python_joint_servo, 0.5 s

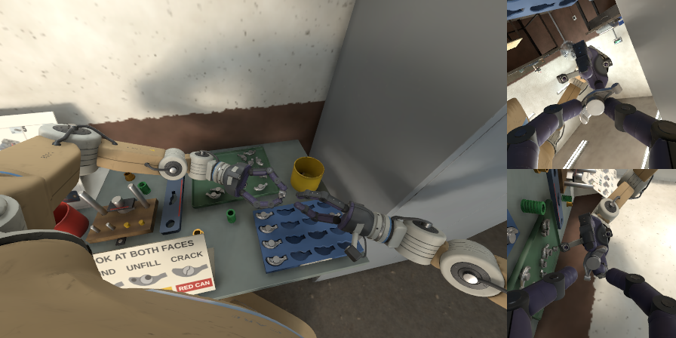R joints 63 37 -96 101 3 26 55, 362 30 973, 0 100 -3, -8 3 100, 27, tips 0 -22 146, 0 22 147. L joints 64 54 -99 102 7 43 -55, 360 86 975, 0 -100 0, 91 0 42, 18, tips 0 18 146, 0 -16 146. Torso joints 479. Base. Head 25 47. Camera 95 34 1348, 62 28 -73, 42 -91 0
right.servo_j([1.108, 0.645, -1.677, 1.755, 0.059, 0.448, 0.963])
right.gripper.move(0.027)
right.move_thumb(0.000, -0.022, 0.146)
right.move_index(0.000, 0.022, 0.147)
left.servo_j([1.111, 0.942, -1.725, 1.775, 0.126, 0.742, -0.961])
left.gripper.move(0.018)
left.move_thumb(0.000, 0.018, 0.146)
left.move_index(0.000, -0.016, 0.146)
torso.move(0.479)
base.move(0.000, 0.000, 0.000)
head.move(0.431, 0.820)

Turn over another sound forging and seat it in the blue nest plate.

right.servo_j([1.105, 0.641, -1.677, 1.752, 0.059, 0.447, 0.962])
right.move_index(0.000, 0.021, 0.147)
left.servo_j([1.107, 0.940, -1.725, 1.773, 0.127, 0.742, -0.963])
left.gripper.move(0.003)
left.move_thumb(0.000, 0.008, 0.142)
left.move_index(0.000, -0.002, 0.140)
head.move(0.428, 0.819)
